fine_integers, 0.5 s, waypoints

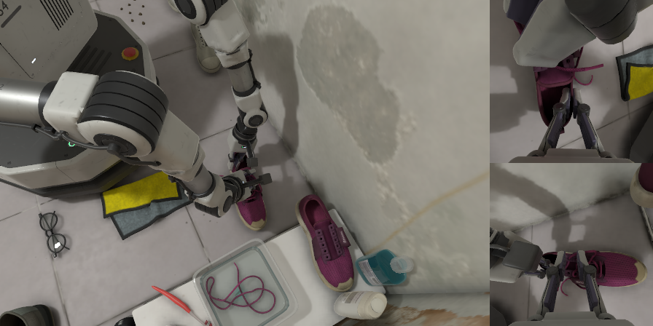R 610 -41 129, 26 63 -73, 62 -69 -37, 20. L 539 6 65, -10 -35 -93, -85 -45 26, 4. Camera 648 -360 947, -8 40 -91, 95 32 5
61045,-4124,12853,-23778,-7403,-6348,1986,53903,598,6460,24063,-13840,1267,354

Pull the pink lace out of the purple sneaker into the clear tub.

61535,-4105,12121,-25929,-621,-3080,1985,53804,599,6141,24041,-13859,1321,38
